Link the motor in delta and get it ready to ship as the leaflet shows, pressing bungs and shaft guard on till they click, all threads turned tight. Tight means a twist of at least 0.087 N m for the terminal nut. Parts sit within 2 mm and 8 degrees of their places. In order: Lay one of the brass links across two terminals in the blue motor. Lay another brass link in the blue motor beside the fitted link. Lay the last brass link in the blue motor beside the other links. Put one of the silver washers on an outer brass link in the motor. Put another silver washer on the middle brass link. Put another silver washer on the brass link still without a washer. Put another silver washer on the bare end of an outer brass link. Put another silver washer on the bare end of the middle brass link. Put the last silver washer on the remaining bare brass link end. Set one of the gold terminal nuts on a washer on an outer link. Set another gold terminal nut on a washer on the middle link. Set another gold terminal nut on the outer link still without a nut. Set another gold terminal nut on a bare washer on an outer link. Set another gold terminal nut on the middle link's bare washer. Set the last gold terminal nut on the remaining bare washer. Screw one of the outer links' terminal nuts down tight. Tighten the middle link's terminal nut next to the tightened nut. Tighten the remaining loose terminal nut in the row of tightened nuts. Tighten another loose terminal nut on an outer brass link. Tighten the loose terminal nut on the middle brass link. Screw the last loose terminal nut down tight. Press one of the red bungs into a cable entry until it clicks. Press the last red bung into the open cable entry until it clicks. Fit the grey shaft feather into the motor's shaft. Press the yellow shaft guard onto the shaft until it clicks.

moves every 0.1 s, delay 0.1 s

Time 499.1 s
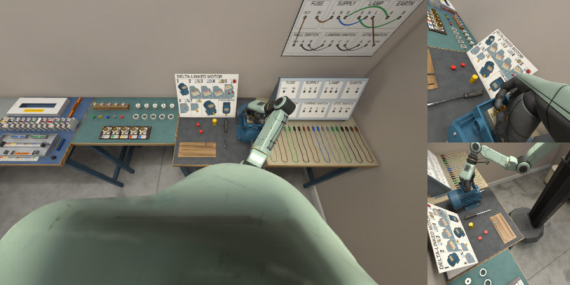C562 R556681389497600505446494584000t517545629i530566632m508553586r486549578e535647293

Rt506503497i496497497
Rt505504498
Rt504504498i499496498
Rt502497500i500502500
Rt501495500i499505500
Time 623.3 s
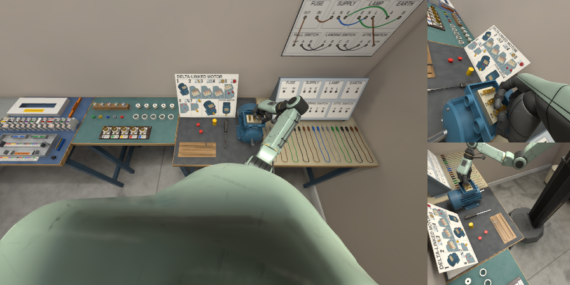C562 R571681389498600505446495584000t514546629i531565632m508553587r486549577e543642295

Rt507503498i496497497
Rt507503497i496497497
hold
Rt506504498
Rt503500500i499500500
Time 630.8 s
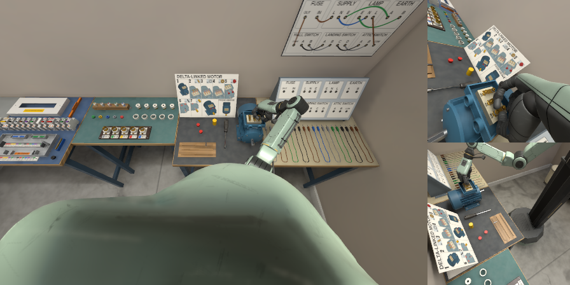C562 R570680389498600505446495584000t513547629i532564631m508553587r486549577e543642295

Rt505502498i497497497
Rt506502498i497497497
R500501500t506503498i496497497
Rt506503498i496497497
Rt506503498
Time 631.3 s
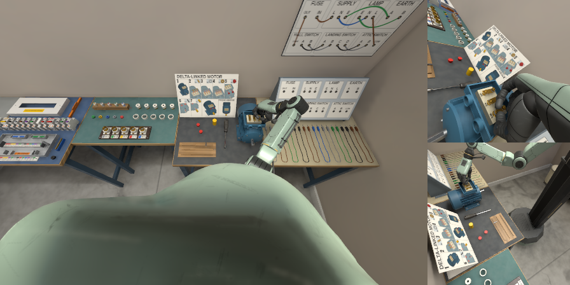C562 R570681389498600505446495584000t518545629i528566631m508553587r486549577e543642295

Rt506504498i498496498
hold
Rt502503498i499497498
Rt501499499i499500499
Rt501495499i499504499
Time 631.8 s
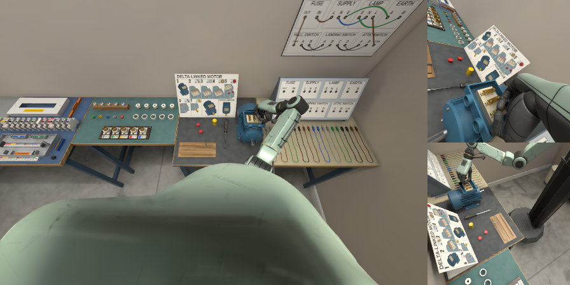C562 R570681389498600505446495584000t522544629i525567631m508553587r486549577e543642295

Ri500505500
Rt500496500
Rt499498500
hold
Rt500501500
Rt500501500m500500501
Ri499502499m499499503r500499502
Rr500499503
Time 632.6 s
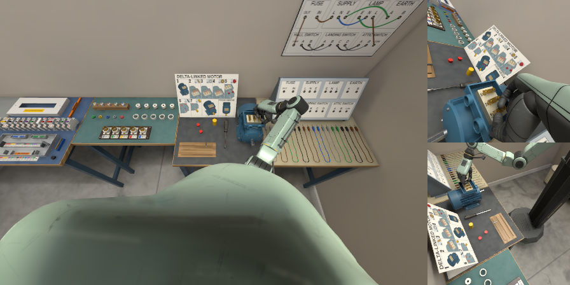C562 R570681389498600505446495584004t522539629i525572631m508553587r486549577e543642295

hold
R500501500r500500501
R500502500
hold
hold
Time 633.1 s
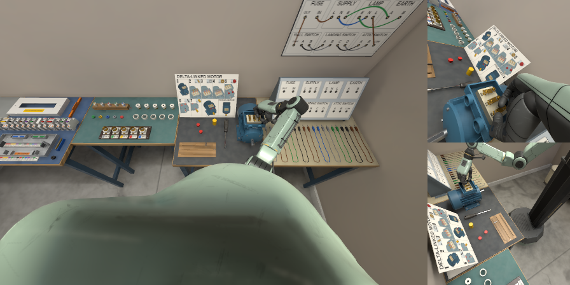C562 R570681389498600505446495584004t522539628i524574630m508552590r487548580e543642295

hold
Rt500504500i500497500
Rt500505500i501496500
hold
Rt500503500i501496500
Rt500498500i500496501
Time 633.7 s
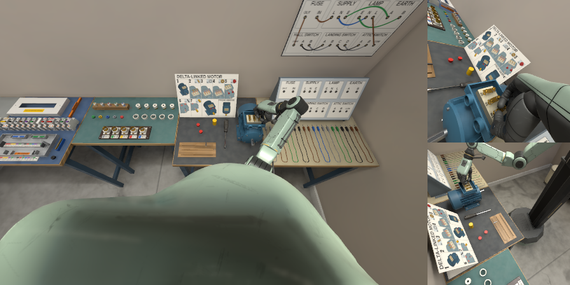C562 R571681389498600505446495584000t522543629i525570630m507552590r487548580e543642295

Ri500496501
Rt500500499i499500500
Rt500503499i500499498m500500498r500500498
Rt500504499i500498498m501500496r500500496
Rt500504499
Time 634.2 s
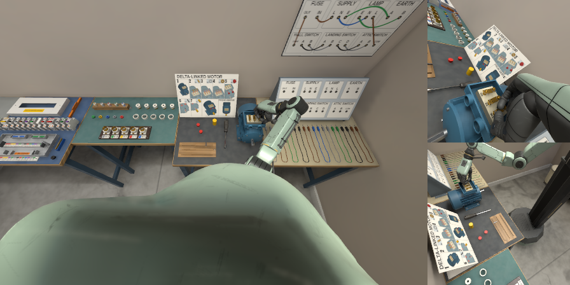C562 R571681389498600505446495584000t522543628i525567630m508552589r487548579e543642295

Rm500500496r500500496
Rm500500496r500500497
Rm500500496r500500497
Rm500500496r500501497
hold
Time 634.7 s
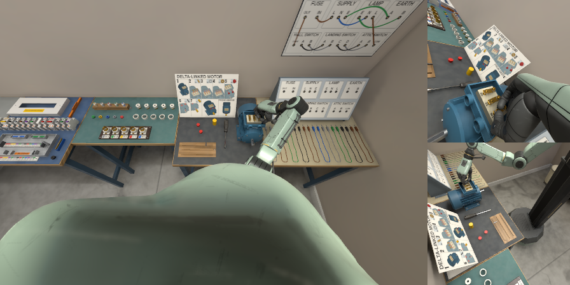C562 R571681389498600505446495584000t522544628i525568630m508552582r487548573e543642295

Rm500501497r500501497
hold
hold
Rm500500499r500501499
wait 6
Rm500500501r500500501
Rt500497500i501503500m500500502r500500502
Rt499495500i501505500m500500503r500499503
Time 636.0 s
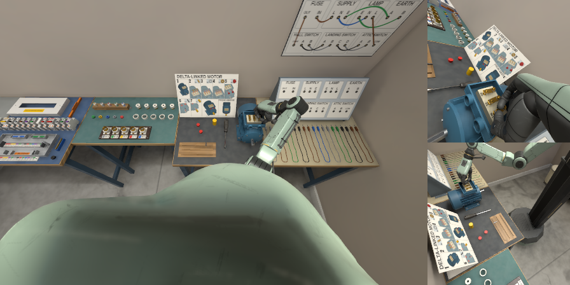C562 R571681389498600505446495584000t522544628i525568630m508553578r486551569e543642295

Rt496496500i503504500m500500504r500499503
Rt492500500i506500500r500499503
Rt490504500i509496500m500500503
Rt492505500i508495500r500500502
Rt497505500i503495500m500500502
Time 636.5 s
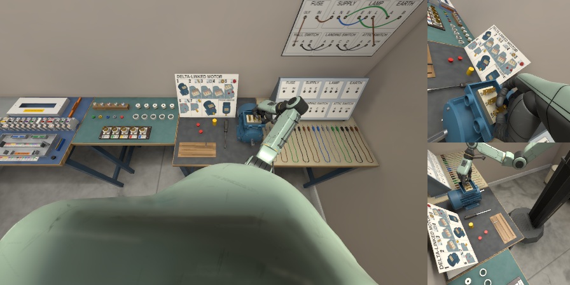C562 R570681389498600505446495584001t515541628i532570630m508553583r487549574e543642295

Rt502506499i498494499
Rt505507499i495494498r500500501
Rt506505499m500500501
Rr500500501
Rt505502499i497497498
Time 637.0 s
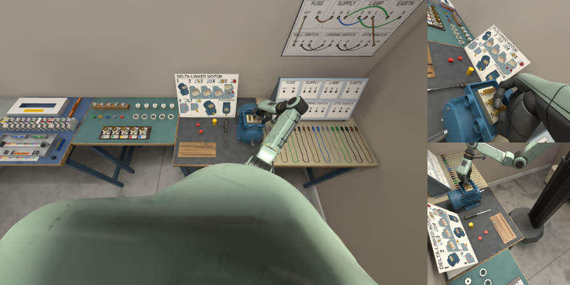C562 R570681389498600505446495584000t513548628i532564630m508553585r486549575e543642295

Rt506502499m500500501r500500501
Rt507502498i496497497
Rt507503497i496497497
Rt507503497i496497497
Rt506504498i497496498
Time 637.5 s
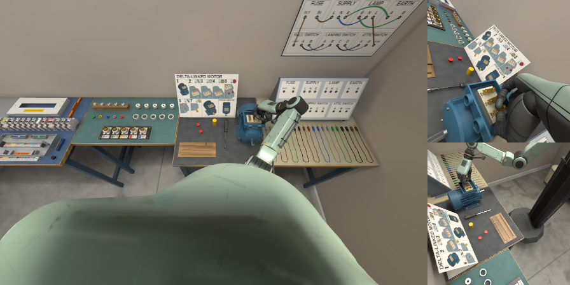C562 R571681389498600505446495584000t518545629i529567631m508553586r486549577e543642295

Rt505504498i498496498
Rt503500500i499500500
Rt502497500i499503500
Rt501495500i499505500
Rt499496500i501505500
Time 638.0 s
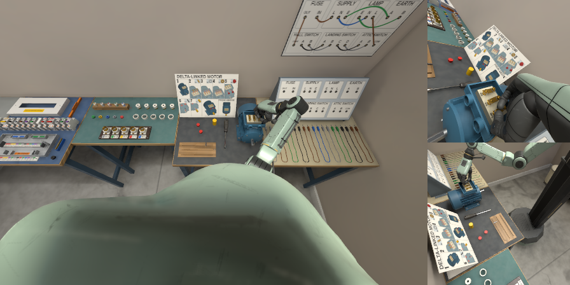C562 R571681389498600505446495584000t523543629i525568630m508553586r486549577e543642295

Rt494499500i505502500
Rt490503500i509497500
Rt489505500i509495500
Rt493506499i505494499
Rt499506499i500495499
